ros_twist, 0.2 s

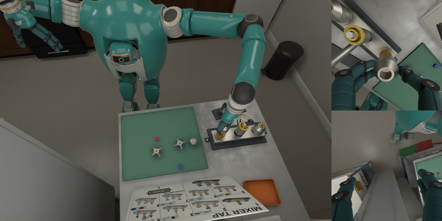R 288 -247 389, 0 0 -100, 0 100 0, 126, tips 0 -75 146, 12 74 147, -12 74 147. L 418 501 148, 1 0 -100, 83 -56 1, 42, tips 0 29 145, 12 -30 146, -12 -29 146. Base. Camera 795 306 877, -50 -7 -86, -13 99 -1

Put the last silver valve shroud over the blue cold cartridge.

right_twist: {linear: {x: 0.000, y: 0.000, z: 0.000}, angular: {x: 0.00, y: 0.00, z: 0.00}}
right_gripper: {position: 0.126}
right_thumb: {thumb_x: 0.000, thumb_y: 0.000, thumb_z: 0.000}
right_index: {index_x: 0.000, index_y: 0.000, index_z: 0.000}
right_middle: {middle_x: 0.000, middle_y: 0.000, middle_z: 0.000}
left_twist: {linear: {x: 0.003, y: 0.018, z: -0.011}, angular: {x: 0.00, y: 0.00, z: 0.00}}
left_gripper: {position: 0.027}
left_thumb: {thumb_x: 0.000, thumb_y: 0.000, thumb_z: 0.000}
left_index: {index_x: 0.000, index_y: 0.000, index_z: 0.000}
left_middle: {middle_x: 0.000, middle_y: 0.000, middle_z: 0.000}
cmd_vel: {linear: {x: 0.000, y: 0.000}, angular: {z: 0.00}}
